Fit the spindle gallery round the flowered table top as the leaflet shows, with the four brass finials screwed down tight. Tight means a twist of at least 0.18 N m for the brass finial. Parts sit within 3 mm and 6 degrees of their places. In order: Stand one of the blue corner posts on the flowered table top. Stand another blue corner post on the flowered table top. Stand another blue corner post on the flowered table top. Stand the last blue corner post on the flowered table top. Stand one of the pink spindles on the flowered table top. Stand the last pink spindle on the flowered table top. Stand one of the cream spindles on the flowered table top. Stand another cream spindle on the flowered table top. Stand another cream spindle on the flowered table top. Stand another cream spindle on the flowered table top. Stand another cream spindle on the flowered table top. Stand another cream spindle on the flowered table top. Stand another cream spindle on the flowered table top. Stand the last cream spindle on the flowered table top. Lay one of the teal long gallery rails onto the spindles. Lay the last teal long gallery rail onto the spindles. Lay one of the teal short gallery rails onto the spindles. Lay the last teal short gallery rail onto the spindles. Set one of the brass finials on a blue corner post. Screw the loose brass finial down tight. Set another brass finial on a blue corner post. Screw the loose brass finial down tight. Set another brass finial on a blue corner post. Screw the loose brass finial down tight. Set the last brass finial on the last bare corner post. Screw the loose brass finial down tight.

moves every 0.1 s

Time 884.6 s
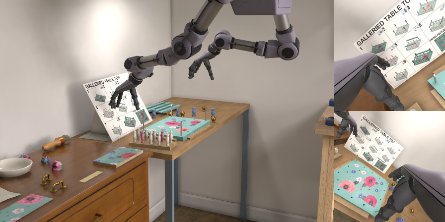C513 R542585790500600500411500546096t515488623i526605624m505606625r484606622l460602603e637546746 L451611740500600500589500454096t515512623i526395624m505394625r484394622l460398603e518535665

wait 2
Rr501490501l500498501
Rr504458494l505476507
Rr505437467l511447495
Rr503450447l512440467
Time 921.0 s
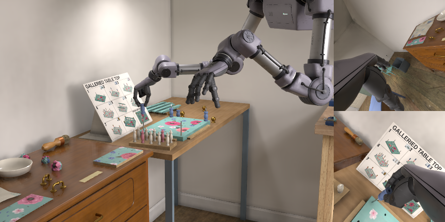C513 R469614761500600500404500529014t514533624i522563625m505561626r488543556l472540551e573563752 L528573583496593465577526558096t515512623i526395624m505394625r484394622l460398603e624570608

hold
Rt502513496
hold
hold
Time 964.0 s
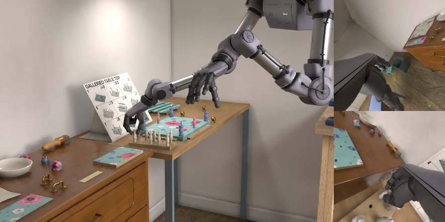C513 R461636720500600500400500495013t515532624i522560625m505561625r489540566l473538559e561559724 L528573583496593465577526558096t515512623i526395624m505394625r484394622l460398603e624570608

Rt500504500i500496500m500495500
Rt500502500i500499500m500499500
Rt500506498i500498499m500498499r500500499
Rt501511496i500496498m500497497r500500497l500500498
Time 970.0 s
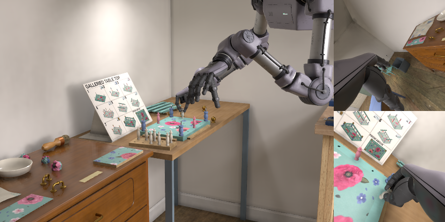C513 R519635821497600503411496546008t515535624i521557625m505557625r488543556l472540551e610546791 L528573583496593465577526558096t515512623i526395624m505394625r484394622l460398603e624570608

Rt500501500i500501500m500501500
Rt500499500
Ri500501500m500501500
Rt500499500i500501500m500501500
Rt500499500i500501500m500501500
Rt500495500i501506500m500505500
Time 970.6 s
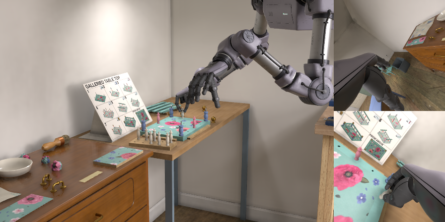C513 R519635821497600503411496546012t515533624i522559625m505560625r488543556l472540551e610546791 L528573583496593465577526558096t515512623i526395624m505394625r484394622l460398603e624570608

Rt500494500i501507500m500507500r500498505l500499504
Rr500499505l501497505
Rt500498500r500499505l501498506
R500498500501499500500r500499505l500499504
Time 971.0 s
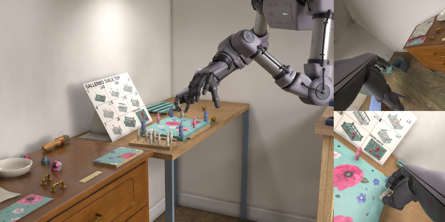C513 R519635821497600503411496546024t515527624i522566625m505566625r488541560l473538555e610546791 L528573583496593465577526558096t515512623i526395624m505394625r484394622l460398603e624570608

R499491499500496500500r500499505l500500503
R497483495500494500500l500500502
R489481483500490500500
R482486468500487499500l500500501
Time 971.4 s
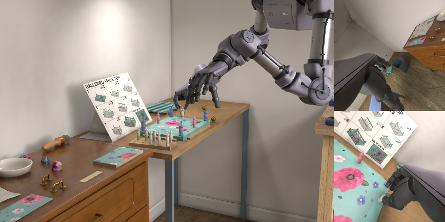C513 R517629818497600504408496538025t515527624i522566625m505566625r489540566l473538559e611542795 L528573583496593465577526558096t515512623i526395624m505394625r484394622l460398603e624570608

R476492458499486499500
R474496455499486499500
R473498454499486499500
R473498454500486499500
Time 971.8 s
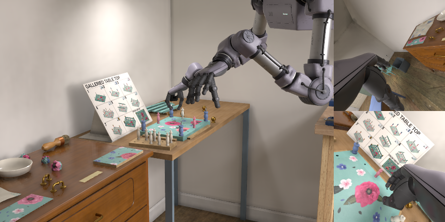C513 R507627801498600502402497519025t515527624i522566625m505566625r489540566l473538559e607548790 L528573583496593465577526558096t515512623i526395624m505394625r484394622l460398603e624570608

R473498455500486500500
R474498455500487500500
R474499455500487499500
R473499455499487499500
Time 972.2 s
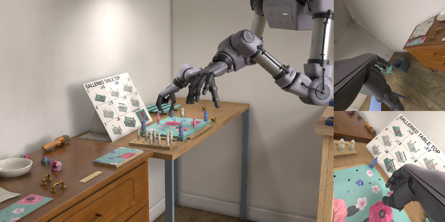C513 R496627782498600502400498500025t515527624i522566625m505566625r489540566l473538559e599557779 L528573583496593464577526558096t515512623i526395624m505394625r484394622l460398603e624570609

R473498455499486500500
R474498455500486500500
R474498454500486499500
R473499455499487499500
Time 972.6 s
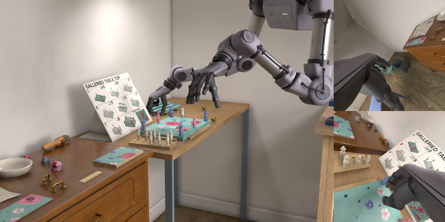C513 R485626763498600501402499480025t515527624i522566625m505566625r489540566l473538559e589562765 L528573583496593464577526558096t515512623i526395624m505394625r484394622l460398603e624570609

R473498456499487499500
R473498455500486500500
R474498455500487500500
R474499455500487499500
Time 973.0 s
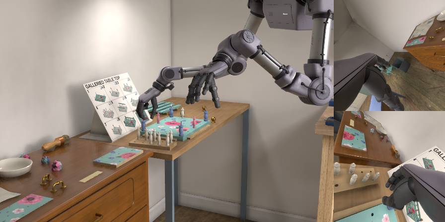C513 R475625748499600501407499464025t515527624i522566625m505566625r489540566l473538559e576564752 L528573583496593464577526558096t515512623i526395624m505394625r484394622l460398603e624570609

R476500459500488499500
R480502466500489500500
R487506478500491500500
R493508489499494500500
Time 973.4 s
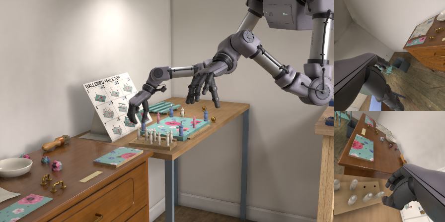C513 R466626731500600500415500448025t515527624i522566625m505567625r489540566l473538559e564560741 L528573583496593464577526558096t515512623i526395624m505394625r484394622l460398603e624570609

R498505496
R500502499
hold
hold
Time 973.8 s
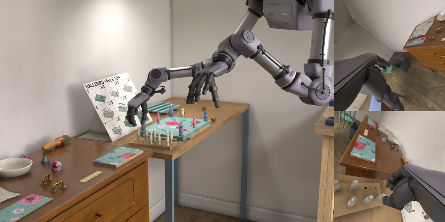C513 R465628730500600500416500446025t515527624i522566625m505566625r489540566l473538559e562560740 L528573583496593465577526558096t515512623i526395624m505394625r484394622l460398603e624570608

hold
hold
R500505501
R500511501
R500516501
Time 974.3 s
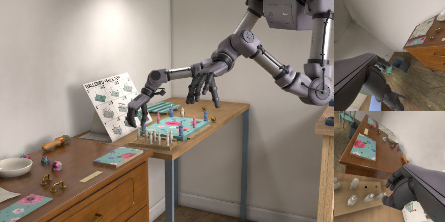C513 R465631730500600500416500446025t515527624i522566625m505566625r489540566l473538559e561559740 L528573583496593465577526558096t515512623i526395624m505394625r484394622l460398603e624570608

R499516500
R500514500
R500509500501500500500
R500505500
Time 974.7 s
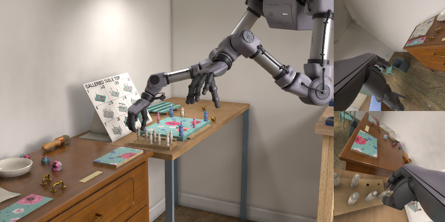C513 R465636730500600500416500446025t515527624i522566625m505566625r489540566l473538559e559558738 L528573583496593465577526558096t515512623i526395624m505394625r484394622l460398603e624570608

hold
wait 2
R500500500500499500500t500503500i500497500m500496500
R500500500t500505500i500496500m500495500
Rt500505500i500496500m500495500
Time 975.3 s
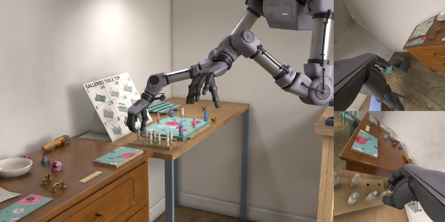C513 R465636730500600500416500445019t515529624i522564625m505563625r489540566l473538559e558558738 L528573583496593465577526558096t515512623i526395624m505394625r484394622l460398603e624570608

Rt500504500i500496500m500495500
Rt500504500i500496500m500495500
Rt500504500i500496500m500495500
Rt500504500i500495500m500494500
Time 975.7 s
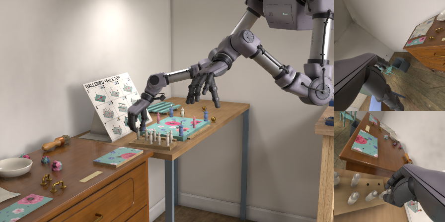C513 R465636730500600500416500445011t515533624i522560625m505558626r489540566l473538559e558558738 L528573583496593465577526558096t515512623i526395624m505394625r484394622l460398603e624570608

Rt500501500i500499500m500499500
Rt501506498i500499499m500498498l500500499
Rt501511496i500497498m500497497r500500497l500500497
Rt501513496i500495498m500494497
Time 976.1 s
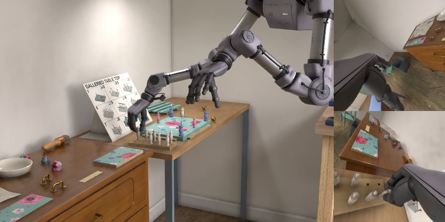C513 R465636730500600500416500445009t515535624i522559625m505557625r489540565l473538558e558558738 L528573583496593465577526558096t515512623i526395624m505394625r484394622l460398603e624570608

Rr500500497
R500500500t501510497r500500497l500500498
Rl500500498
Rr500500497l500500498
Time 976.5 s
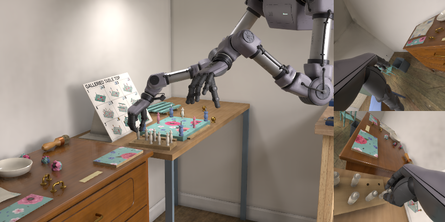C513 R465636730500600500416500445008t515535624i521559625m505557625r489540561l473538556e558558738 L528573583496593465577526558096t515512623i526395624m505394625r484394622l460398603e624570608

Rr500501497l500501498
R500499500500501500500
R500490500500502500500r500501498l500501498
R502480502500505500500
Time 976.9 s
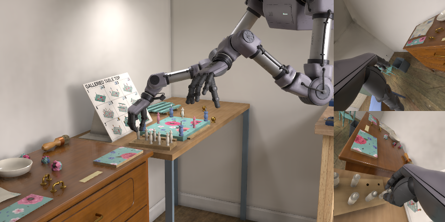C513 R465636730500600500416500446008t515535624i521559625m505557625r488541558l473539553e559558738 L528573583496593465577526558096t515512623i526395624m505394625r484394622l460398603e624570608

R508476510500510500500r500501498l500501498
R516479520500515500500
R526487532500518500500
R532495540500519500500
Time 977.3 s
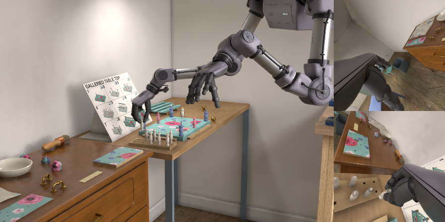C513 R471626737499600500407500463008t515535624i521559625m505557625r488542556l472540551e572564744 L528573583496593465577526558096t515512623i526395624m505394625r484394622l460398603e624570608

R537499545500519500500
R537500545499519500500
R536500544499520500500
R535500544500519500500
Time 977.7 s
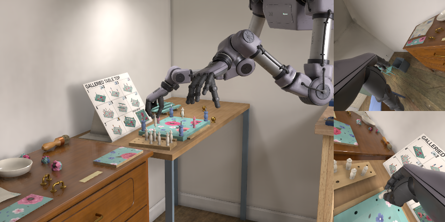C513 R486626755500600500401500489008t515535624i521559625m505557625r488542556l472540551e590565758 L528573583496594465577526558096t515512623i526395624m505394625r484394622l460398603e624570608

R535500544500519500500
R537500545500519499500
R536499544500520499500
R536499544501520500500
